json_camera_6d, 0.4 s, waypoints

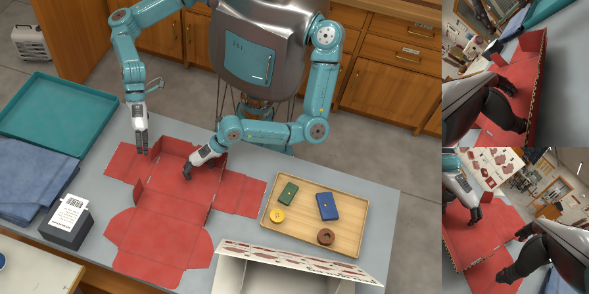R -252 -26 1470, -3 64 77, 9 77 -63, 87, tips 15 -3 124, 21 102 126, 4 96 125. L -74 80 1549, -5 58 82, 89 -35 30, 68, tips 15 -5 124, 21 -88 125, 4 -89 125. Base. Camera 1337, 3 -57 -82
{"right": {"position": [-0.252, -0.026, 1.470], "rotation": [0.996, -0.049, 0.078, 0.088, 0.771, -0.631], "gripper": 0.087, "thumb": [0.015, -0.003, 0.124], "index": [0.021, 0.102, 0.126], "middle": [0.004, 0.096, 0.125]}, "left": {"position": [-0.074, 0.080, 1.549], "rotation": [-0.460, -0.738, 0.494, 0.887, -0.352, 0.299], "gripper": 0.068, "thumb": [0.015, -0.005, 0.124], "index": [0.021, -0.088, 0.125], "middle": [0.004, -0.089, 0.125]}, "base": [0.000, 0.000, 0.000]}

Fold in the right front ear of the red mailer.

{"right": {"position": [-0.280, 0.000, 1.446], "rotation": [0.932, -0.211, 0.294, 0.343, 0.777, -0.528], "gripper": 0.083, "thumb": [0.016, -0.003, 0.124], "index": [0.021, 0.096, 0.126], "middle": [0.004, 0.097, 0.125]}, "left": {"position": [-0.074, 0.087, 1.558], "rotation": [-0.462, -0.737, 0.494, 0.884, -0.343, 0.316], "gripper": 0.053, "thumb": [0.018, -0.016, 0.124], "index": [0.021, -0.089, 0.125], "middle": [0.004, -0.089, 0.126]}, "base": [0.000, 0.000, 0.000]}
